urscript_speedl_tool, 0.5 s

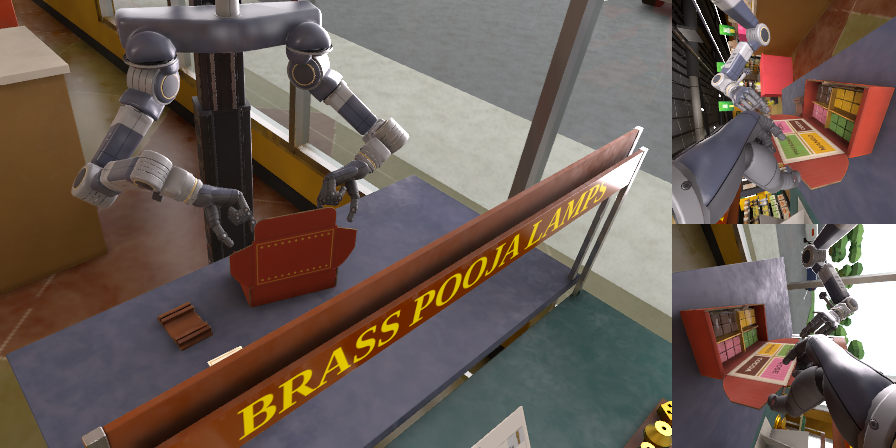R -163 758 951, 53 72 -44, 68 -5 73, 34, tips 15 13 125, 15 81 125, 6 44 74, -10 40 66, -21 39 60. L 52 756 1043, -5 72 -69, 100 6 -2, 35, tips 15 -12 125, 15 -81 126, 6 -44 75, -10 -40 66, -22 -39 60. Base. Camera 963, 4 60 80, 100 -7 0

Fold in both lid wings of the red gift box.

speedl(in_tool([-0.026, -0.022, 0.070, -0.23, -0.13, -0.05]), a=5) # right
rq_move(163) # right
set_thumb([0.000, 0.000, 0.000]) # right
set_index([0.000, 0.000, 0.000]) # right
set_middle([0.000, 0.000, 0.000]) # right
set_ring([0.000, 0.000, 0.000]) # right
set_little([0.000, 0.000, 0.000]) # right
speedl(in_tool([-0.022, 0.033, 0.068, 0.22, -0.11, 0.05]), a=5) # left
rq_move(163) # left
set_thumb([0.000, 0.000, 0.000]) # left
set_index([0.000, 0.000, 0.000]) # left
set_middle([0.000, 0.000, 0.000]) # left
set_ring([0.000, 0.000, 0.000]) # left
set_little([0.000, 0.000, 0.000]) # left
set_base([0.000, 0.000, 0.000])
